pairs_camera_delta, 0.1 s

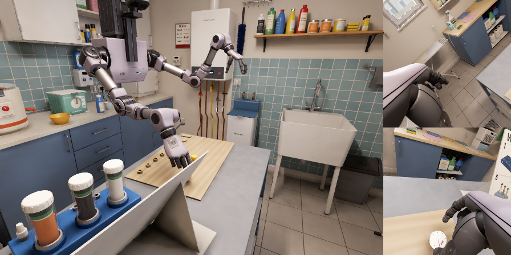R -25 159 795, 21 87 46, 42 34 -84, 30, tips 15 16 124, 23 77 126, 5 44 74, -11 40 66, -27 38 59. L 280 -361 1262, -1 94 33, -80 -21 57, 96, tips 15 12 123, 26 -105 124, 5 -106 125, -16 -106 122, -40 -102 103. Base. Camera 496, 1 -94 -33

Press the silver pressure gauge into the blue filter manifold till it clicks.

R: position x=-1 y=+0 z=+0 rotation rx=+0.0 ry=+0.1 rz=+0.0 grip=-1 thumb thumb_x=+0 thumb_y=+0 thumb_z=+0 index index_x=+0 index_y=-1 index_z=+0 middle middle_x=+0 middle_y=+0 middle_z=+0 ring ring_x=+0 ring_y=+0 ring_z=+0 little little_x=+0 little_y=+0 little_z=+0 | L: position x=+0 y=+0 z=+0 thumb thumb_x=+0 thumb_y=+0 thumb_z=+0 | base forward=+0 left=+0 turn_left=+0.0
